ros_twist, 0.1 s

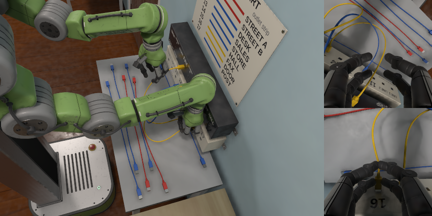R 544 -166 117, -1 0 -100, 1 100 0, 0, tips 18 -4 148, 18 6 146, -18 12 146, -18 -11 145. L 458 30 228, 8 0 -100, -56 83 -5, 21, tips 18 19 147, 18 -18 147, -18 -19 147, -18 19 147. Base. Camera 254 -530 925, 23 49 -84, 95 -29 10

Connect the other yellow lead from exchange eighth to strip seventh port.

right_twist: {linear: {x: 0.013, y: 0.000, z: -0.001}, angular: {x: 0.00, y: 0.00, z: 0.00}}
right_gripper: {position: 0.000}
right_thumb: {thumb_x: 0.000, thumb_y: 0.000, thumb_z: 0.000}
right_index: {index_x: 0.000, index_y: 0.000, index_z: 0.000}
right_middle: {middle_x: 0.000, middle_y: 0.000, middle_z: 0.000}
right_ring: {ring_x: 0.000, ring_y: 0.000, ring_z: 0.000}
left_twist: {linear: {x: 0.000, y: 0.000, z: 0.000}, angular: {x: 0.00, y: 0.00, z: 0.00}}
left_gripper: {position: 0.022}
left_thumb: {thumb_x: 0.000, thumb_y: 0.000, thumb_z: 0.000}
left_index: {index_x: 0.000, index_y: 0.000, index_z: 0.000}
left_middle: {middle_x: 0.000, middle_y: 0.000, middle_z: 0.000}
left_ring: {ring_x: 0.000, ring_y: 0.000, ring_z: 0.000}
cmd_vel: {linear: {x: 0.000, y: 0.000}, angular: {z: 0.00}}
